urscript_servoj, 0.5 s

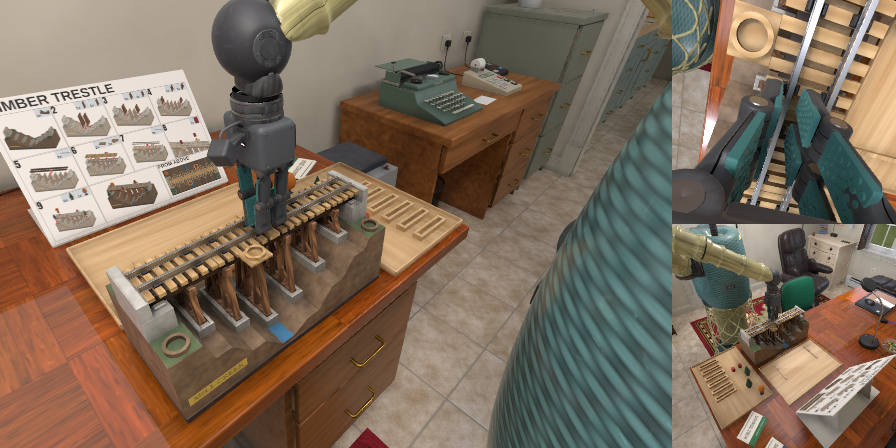R joints 126 9 62 115 -63 -60 -11, 538 132 210, 0 0 -100, 98 18 0, 14. Torso joints 587. Base. Camera 111 330 525, 64 -50 -58, -59 -81 4
servoj([2.1957, 0.1609, 1.0856, 2.0132, -1.0962, -1.0447, -0.1874])
rq_move(223)
set_torso([0.587])
set_base([0.000, 0.000, 0.0000])

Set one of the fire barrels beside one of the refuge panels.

servoj([2.2288, 0.3393, 1.0607, 2.0473, -1.0927, -1.1150, -0.3206])
rq_move(212)
set_torso([0.588])
set_base([0.000, 0.000, 0.0002])
